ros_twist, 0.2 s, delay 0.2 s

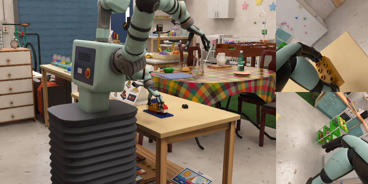R 372 -312 434, 0 0 -100, 91 -42 0, 81, tips 13 -10 103, 18 89 104, 3 90 105. L 341 -28 95, 1 0 -100, -22 97 0, 58, tips 13 -3 104, 17 -74 105, 4 -74 105. Base. Camera -724 -1472 563, 54 82 -21, 83 -55 0

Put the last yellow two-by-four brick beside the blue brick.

right_twist: {linear: {x: 0.000, y: 0.000, z: 0.000}, angular: {x: 0.00, y: 0.00, z: 0.00}}
right_gripper: {position: 0.081}
right_thumb: {thumb_x: 0.000, thumb_y: 0.000, thumb_z: 0.000}
right_index: {index_x: 0.000, index_y: 0.000, index_z: 0.000}
right_middle: {middle_x: 0.000, middle_y: 0.000, middle_z: 0.000}
left_twist: {linear: {x: 0.075, y: 0.102, z: 0.052}, angular: {x: -0.01, y: 0.01, z: 0.72}}
left_gripper: {position: 0.044}
left_thumb: {thumb_x: 0.000, thumb_y: 0.000, thumb_z: 0.000}
left_index: {index_x: 0.000, index_y: 0.000, index_z: 0.000}
left_middle: {middle_x: 0.000, middle_y: 0.000, middle_z: 0.000}
cmd_vel: {linear: {x: 0.000, y: 0.000}, angular: {z: 0.00}}
